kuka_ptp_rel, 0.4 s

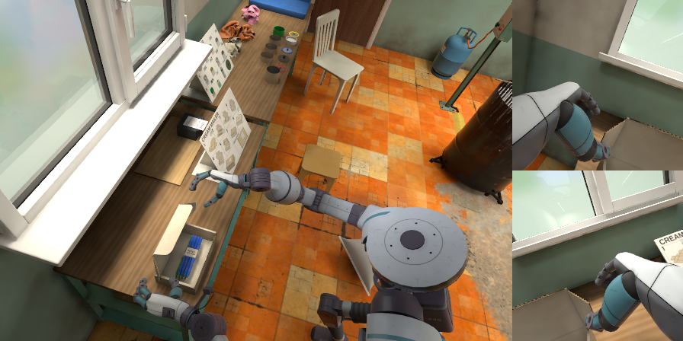R joints 71 35 -17 118 28 -67 78, 848 -181 215, 51 63 -59, 85 -49 21, 67, tips 21 14 153, 30 101 155, 6 103 154. L joints 116 64 -81 118 26 -44 124, 846 197 215, 51 -64 -57, -85 -49 -20, 68, tips 21 -13 153, 30 -102 155, 6 -101 154. Torso joints 269. Base. Camera 565 531 1328, 7 -64 -77, -95 -27 13

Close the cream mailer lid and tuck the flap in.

R: PTP_REL {A1 6.48, A2 5.30, A3 -3.82, A4 -6.61, A5 16.24, A6 4.54, A7 -17.98}
R: GRIP(69.2)
L: PTP_REL {A1 10.10, A2 0.11, A3 -8.73, A4 -6.77, A5 19.40, A6 12.30, A7 -27.88}
L: GRIP(68.5)
SET_torso({t1 -1.8})
